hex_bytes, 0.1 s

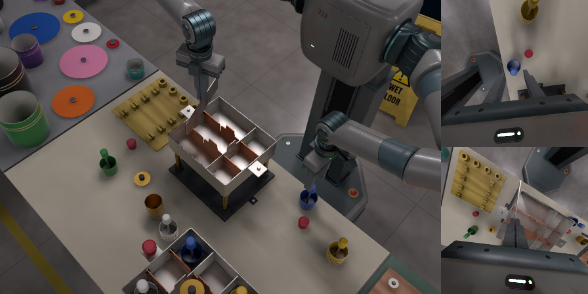R -49 1005 888, 0 100 0, 91 0 -42, 1. L 289 1157 682, 0 100 -1, -71 -1 -70, 50. Base. Camera 2111, 0 82 57, 100 -1 0

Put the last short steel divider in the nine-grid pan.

7AB88D8157FB7FC8EAFF08057FF8008008008009C6800800800
